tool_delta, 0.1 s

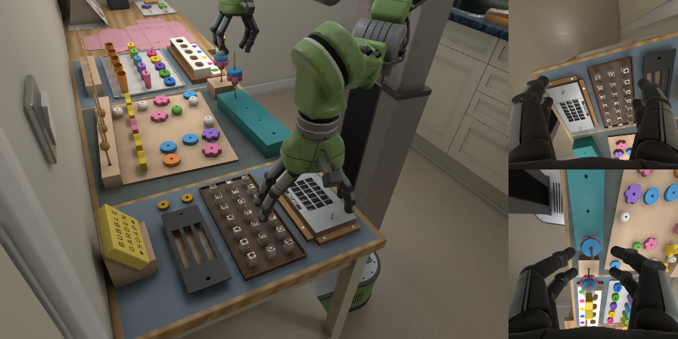R -49 374 1000, -6 100 -4, -87 -7 -48, 51, tips 18 -33 146, 18 34 146, -18 34 146, -18 -34 146. L 95 429 432, 0 100 0, -99 0 -16, 126, tips 18 74 147, 18 -74 147, -18 -74 147, -18 74 147. Base. Camera 576, 1 64 77, 100 -2 0

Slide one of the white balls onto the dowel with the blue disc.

R506512483500500499501t500500500i500501500m500500500r500500500 L500500500
